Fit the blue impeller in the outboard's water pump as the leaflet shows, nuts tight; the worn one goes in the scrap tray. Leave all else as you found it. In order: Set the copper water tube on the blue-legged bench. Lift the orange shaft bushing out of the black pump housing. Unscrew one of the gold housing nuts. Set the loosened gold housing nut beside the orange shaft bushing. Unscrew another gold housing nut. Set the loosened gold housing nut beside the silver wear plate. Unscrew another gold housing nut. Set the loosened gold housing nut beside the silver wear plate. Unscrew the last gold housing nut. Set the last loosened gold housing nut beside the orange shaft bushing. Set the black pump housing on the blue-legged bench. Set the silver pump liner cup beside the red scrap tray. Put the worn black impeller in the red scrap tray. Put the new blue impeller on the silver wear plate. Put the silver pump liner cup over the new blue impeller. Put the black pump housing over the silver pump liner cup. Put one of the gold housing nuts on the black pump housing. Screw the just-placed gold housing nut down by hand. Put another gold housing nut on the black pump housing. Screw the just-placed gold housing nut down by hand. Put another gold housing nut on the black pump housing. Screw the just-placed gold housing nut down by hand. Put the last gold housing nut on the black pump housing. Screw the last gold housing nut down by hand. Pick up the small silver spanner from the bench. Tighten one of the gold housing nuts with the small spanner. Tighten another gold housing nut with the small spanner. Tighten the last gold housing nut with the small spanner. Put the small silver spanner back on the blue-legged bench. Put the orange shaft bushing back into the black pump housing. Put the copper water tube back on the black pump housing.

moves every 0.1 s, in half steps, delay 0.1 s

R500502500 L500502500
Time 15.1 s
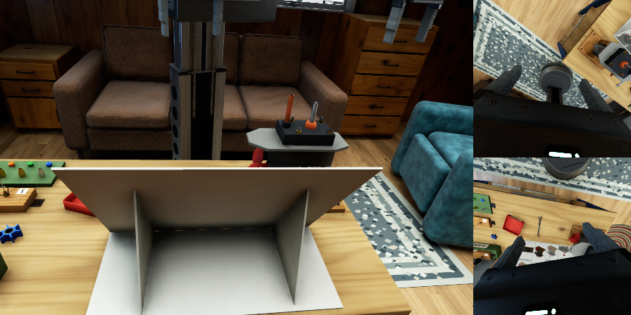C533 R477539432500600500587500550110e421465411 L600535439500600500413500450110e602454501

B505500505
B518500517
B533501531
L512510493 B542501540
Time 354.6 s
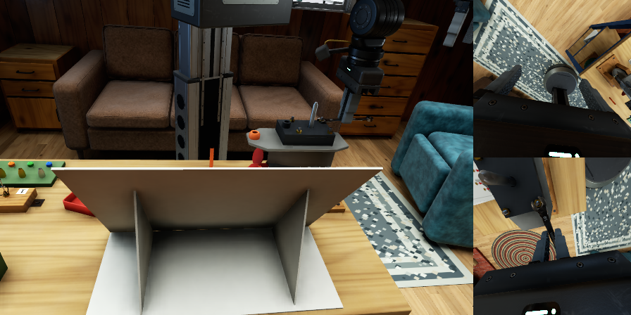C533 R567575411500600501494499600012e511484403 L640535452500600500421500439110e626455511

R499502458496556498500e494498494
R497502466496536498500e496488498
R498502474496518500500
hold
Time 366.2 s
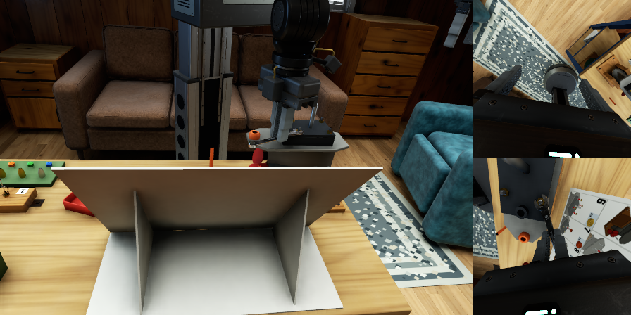C533 R526574384501600500558500419011e471479385 L640535451500600500421500439110e626455511

R484490477500494502500
R487470483e484466505
R492452499500504500500
R491446535500530500500
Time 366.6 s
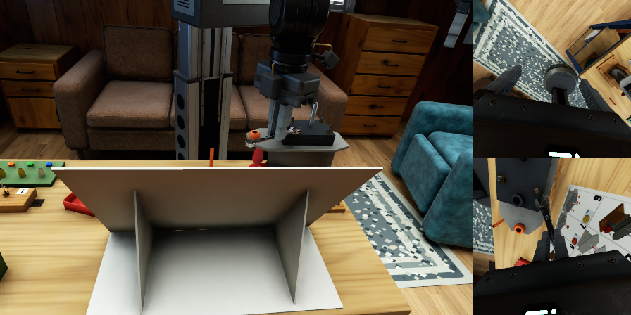C533 R524570381500600500560500420010e469476385 L640535451500600500421500439110e626455511

R487452567500560500500
R481472592500582500500
R478492600500592500500e494492502
R476514600500592502500e508500501
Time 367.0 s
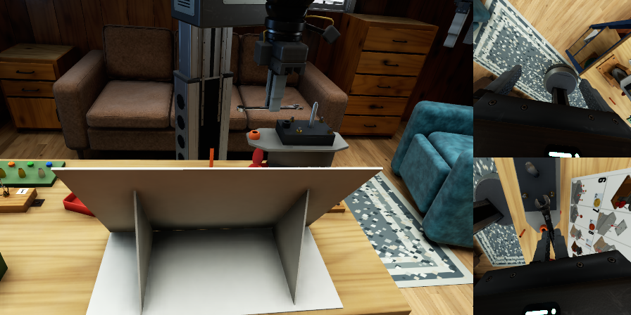C533 R521562397500600499514499401010e465471386 L640535451500600500421500439110e626455511

R481526588502582502500e516510501
R489540559502554500500e516520497
R496544528502526500500
R496532506
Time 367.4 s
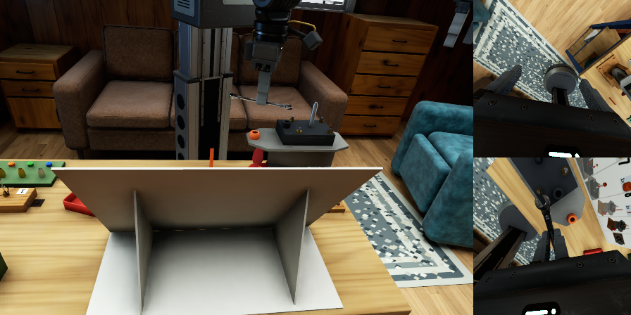C533 R518569409500600500474500403010e468475385 L640535451500600500421500439110e626455511

R498516500
hold
hold
hold
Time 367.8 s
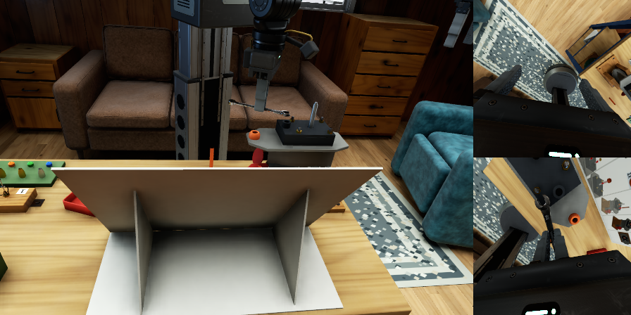C533 R518570409500600500474500404010e468477385 L640535451500600500421500439110e626455511

hold
R502512498
R502522498
R504524500
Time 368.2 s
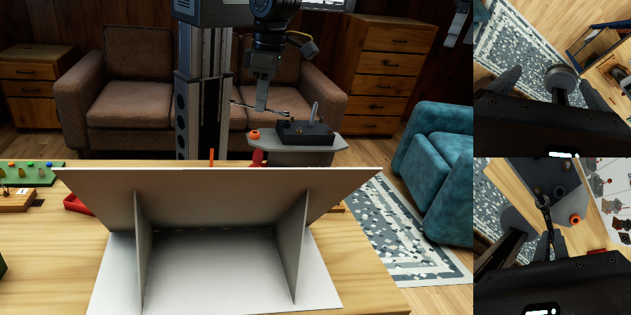C533 R518572409500600500474500403010e469478385 L640535451500600500421500439110e626455511

R510520499
R518512501
R522506502498502500500
R525500512498520498500
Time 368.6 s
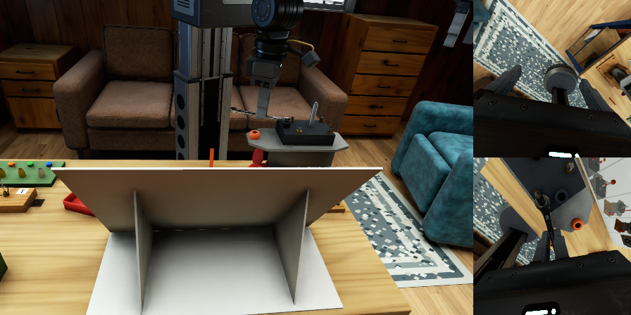C533 R520574409500600500473500404010e472480385 L640535451500600500421500439110e626455511

R518502521500540500500
R512502525500554500500
R514502527500558498500
R518502527500562498500
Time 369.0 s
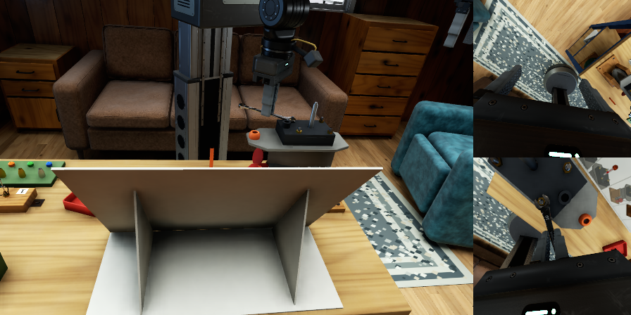C533 R523574414499600499444499417010e477481386 L640535451500600500421500439110e626455511

R522502524502560498500e525498510
R524502522502560500500e525494510
R528502522502562498500
R529502518500562498500
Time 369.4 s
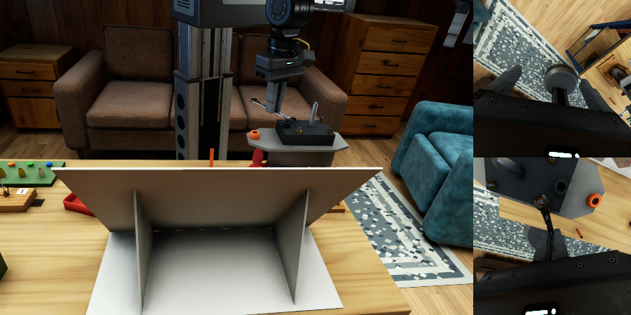C533 R527574417499600500419499442011e481481387 L640535451500600500421500439110e626455511

R531502516500562498500
R533502511502562498500
R535502509502562498500e523498510
R537502507500562498500e527480516
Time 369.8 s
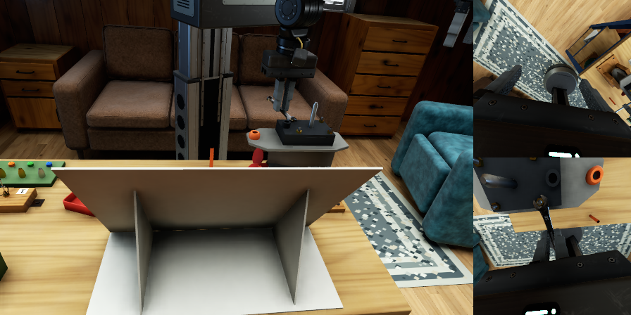C533 R533575420499600500401499484011e487482389 L640535451500600500421500439110e626455511

R538502503500562498500e525478516
R540502499500564496500e519486513
R540502495500564496500
R539502491500564496500
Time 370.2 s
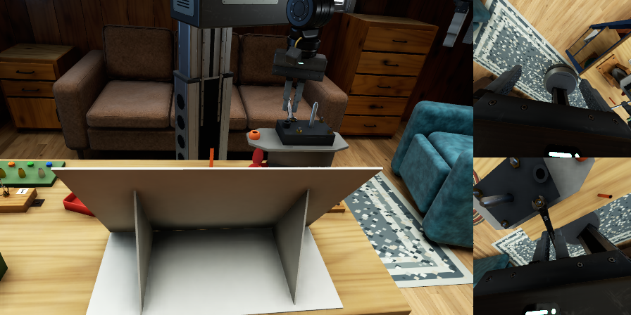C533 R538575420498600500403498526012e492481392 L640535451500600500421500439110e626455511

R539502487500562496500
R539502483498560496500
R537502481498554496500
R529502484498536496500
